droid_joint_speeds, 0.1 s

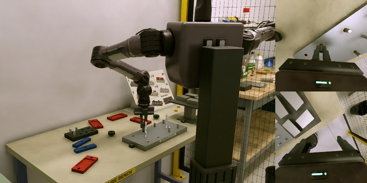R joints 116 68 -125 100 -77 8 120, 457 -391 1111, 0 0 -100, 0 -100 0, 110. L joints 72 37 -110 103 -63 -21 142, 381 139 915, 1 0 -100, -20 -98 0, 11. Torso joints 906. Base. Camera -1029 650 1500, 92 -31 -25, -31 -95 1

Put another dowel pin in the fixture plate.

[0.00, 0.00, 0.00, 0.00, 0.00, 0.00, 0.00, 0.00, -0.03, -0.02, -0.01, -0.07, 0.04, 0.00, -0.05, 1.00, 0.000, 0.000, 0.000, 0.00]
